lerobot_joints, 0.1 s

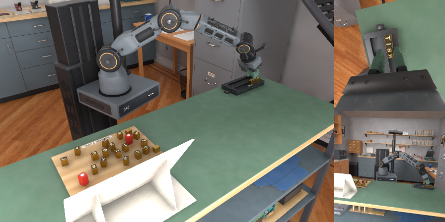R joints -35 52 62 26 45 126, 569 431 931, 14 48 -87, 96 -28 0, 25. Torso joints 469. Base. Camera 975 -764 1442, -53 67 -51, 79 61 -2
{"j1.pos": -35.2, "j2.pos": 51.7, "j3.pos": 62.4, "j4.pos": 26.4, "j5.pos": 44.7, "j6.pos": 126.0, "grip.pos": 27, "t1.pos": 469.1, "forward.pos": 0.0, "left.pos": 0.0, "turn_left.pos": 0.0}

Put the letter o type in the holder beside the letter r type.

{"j1.pos": -32.2, "j2.pos": 42.9, "j3.pos": 74.4, "j4.pos": 27.0, "j5.pos": 41.1, "j6.pos": 126.3, "grip.pos": 27, "t1.pos": 469.1, "forward.pos": 0.1, "left.pos": 0.0, "turn_left.pos": 0.0}
